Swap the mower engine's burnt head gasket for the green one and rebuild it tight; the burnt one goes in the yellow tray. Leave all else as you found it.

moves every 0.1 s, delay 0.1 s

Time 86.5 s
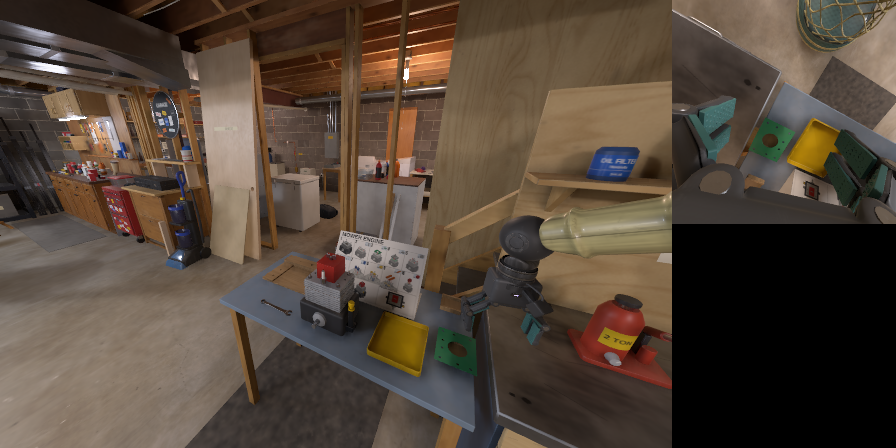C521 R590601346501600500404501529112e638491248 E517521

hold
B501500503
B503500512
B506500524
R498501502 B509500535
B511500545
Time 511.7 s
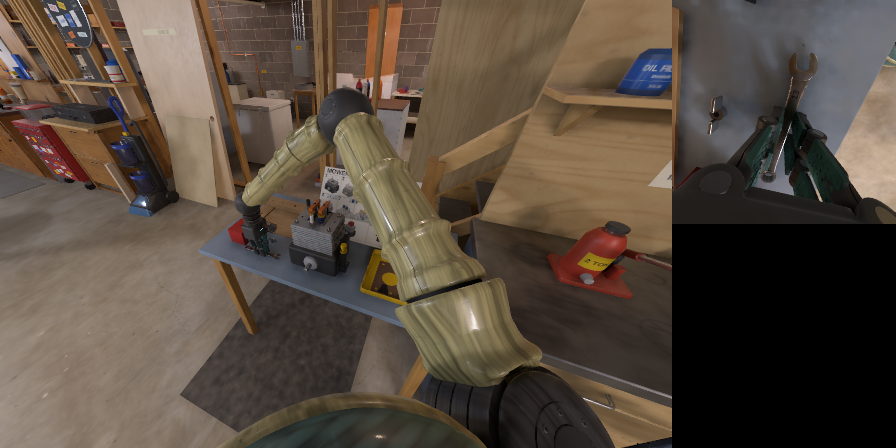C538 R421662415500600500464500407013e505526375 E468538

R500501500
R500503499
R500504499
R499504500
R500499500
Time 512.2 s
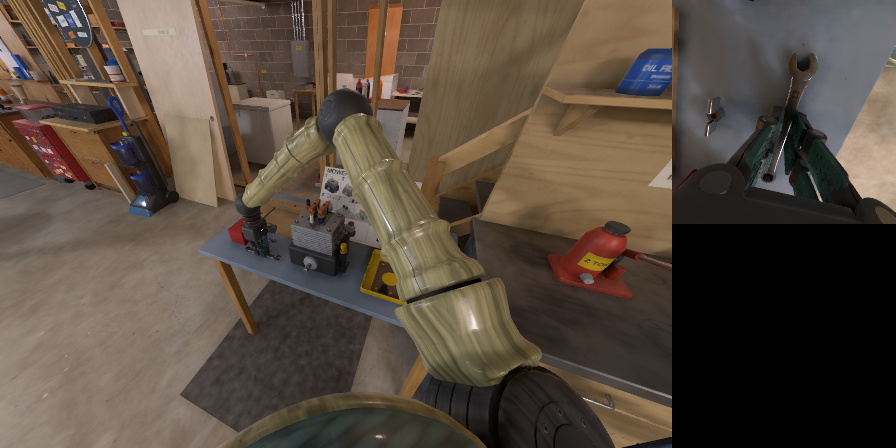C538 R421663414500600500464500407013e504527375 E468538

hold
hold
hold
hold
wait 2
R500500500500500500515
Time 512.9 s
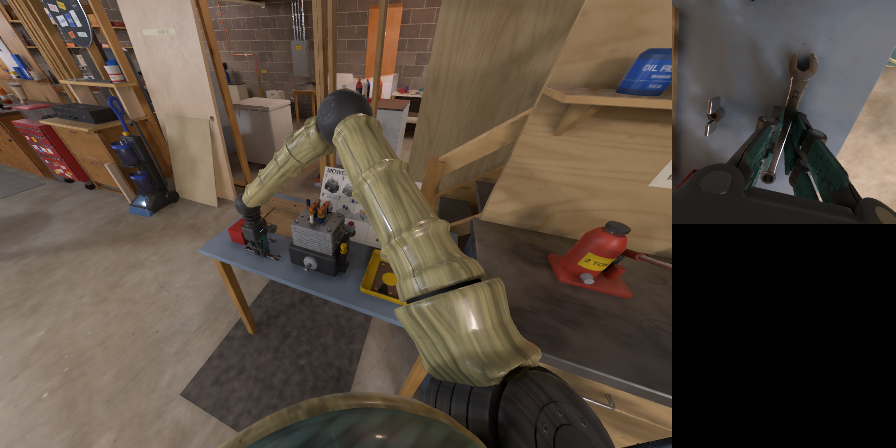C538 R421663414500600500464500407013e504527375 E468538

hold
hold
hold
hold
hold
R496484503500505500540
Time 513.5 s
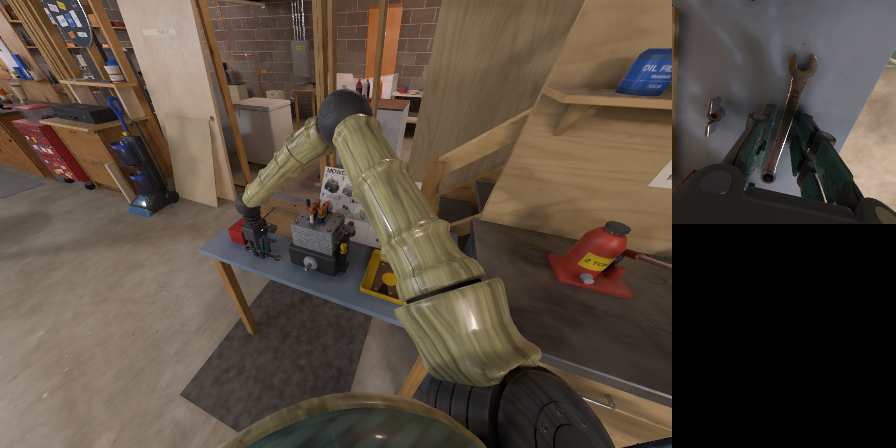C538 R421663415500600500464500407028e504527375 E468538

R492469507500512500540
R485466513501524500540
R480472519500534500540
R476477523500538500530e476501491
R476482524500539500500e475506492
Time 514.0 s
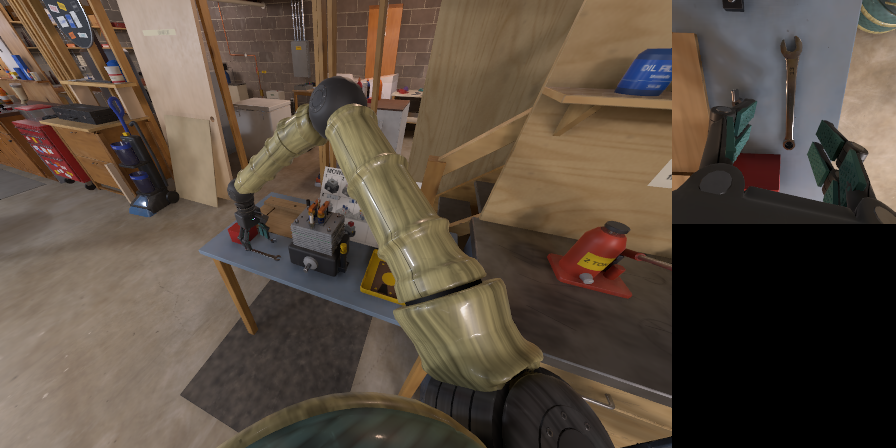C538 R415650420500600501434500425085e499521371 E468538

R478486522500539500500e472509492
R479489521500538500500e472510491
R478492520501538500500e473514492
R478493522501538500500
R478492522501538500500
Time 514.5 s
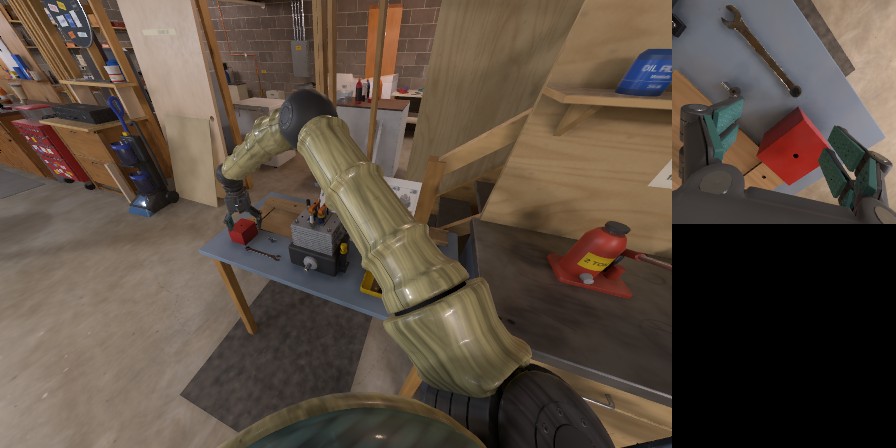C538 R403642433501600500401501489100e485527366 E468538

R479493520501535500500
R486496512501522500500
R496499504
hold
hold
